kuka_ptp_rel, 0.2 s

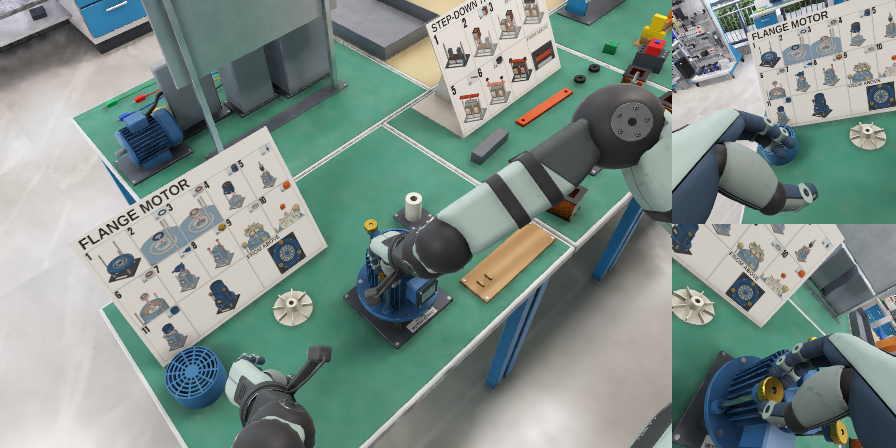R joints 122 0 59 96 69 7 19, 531 -21 187, 1 0 -100, 96 -27 1, 20, tips 10 22 104, 20 55 105, 5 54 105, -8 34 49. L joints 126 65 59 128 54 23 3, 502 227 228, 22 -46 -86, -90 -43 0, 38, tips 13 -14 104, 20 -65 106, 5 -65 106, -8 -34 56. Torso joints 747. Base. Camera 179 297 902, 53 -35 -77, -64 -76 -10

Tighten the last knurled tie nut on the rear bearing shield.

R: PTP_REL {A1 0.08, A2 -0.69, A3 -0.07, A4 -0.35, A5 0.59, A6 -0.21, A7 0.70}
R: GRIP(20.5)
R: SET_thumb({thumb_x 1.0, thumb_y -1.5, thumb_z 0.0})
R: SET_index({index_x -0.1, index_y 1.0, index_z -0.1})
R: SET_middle({middle_x 0.0, middle_y 1.1, middle_z 0.1})
L: PTP_REL {A1 0.02, A2 0.24, A3 -0.02, A4 0.02, A5 -0.07, A6 -0.04, A7 -0.21}
L: GRIP(38.2)
